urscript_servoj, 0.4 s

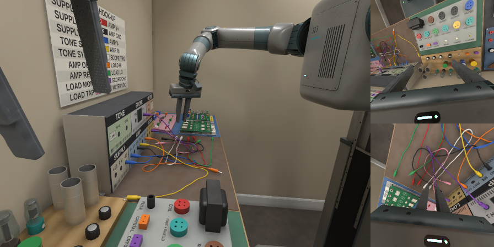R joints 98 41 -117 120 -107 82 -33, 543 -268 132, 13 -27 -95, 91 42 1, 20. L joints 122 58 -125 91 -56 73 -162, 616 384 314, 3 -33 -94, 9 94 -33, 128. Torso joints 761. Base. Camera 463 610 367, 6 -96 -28, -100 -8 3
servoj([1.7146, 0.7135, -2.0481, 2.0968, -1.8607, 1.4328, -0.5801]) # right
rq_move(215) # right
servoj([2.1365, 1.0150, -2.1897, 1.5843, -0.9849, 1.2789, -2.8258]) # left
rq_move(0) # left
set_torso([0.761])
set_base([0.000, 0.000, 0.0000])

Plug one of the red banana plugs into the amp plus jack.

servoj([1.6350, 0.8079, -2.0857, 2.0606, -1.8643, 1.4346, -0.2800]) # right
